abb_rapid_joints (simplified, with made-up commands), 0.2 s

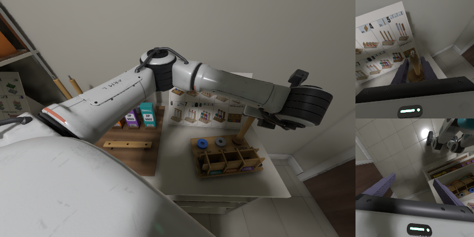R joints -1 116 21 111 -58 97 -152, 340 -390 311, 0 0 -100, 0 100 0, 128. L joints 94 5 -93 91 -132 93 96, 584 -11 206, 70 14 -70, 19 -98 0, 41. Torso joints 354. Base. Head 34 45. Camera 138 46 526, 59 39 -71, 56 -83 0
T_ROB_R: MoveAbsJ [-1.0,116.3,21.0,111.1,-58.2,97.2,-151.7], v10, fine, tool0;
T_ROB_R: g_MoveTo 128.0;
T_ROB_L: MoveAbsJ [93.7,5.4,-92.6,91.2,-131.6,93.2,96.2], v10, fine, tool0;
T_ROB_L: g_MoveTo 40.6;
Set_torso [354.2];
Set_base [0.0,0.0,0.0];
Set_head [34.0,45.0];

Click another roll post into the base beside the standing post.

T_ROB_L: MoveAbsJ [95.7,5.0,-90.7,94.9,-129.5,97.5,97.8], v200, fine, tool0;
Set_base [-0.2,0.0,0.0];
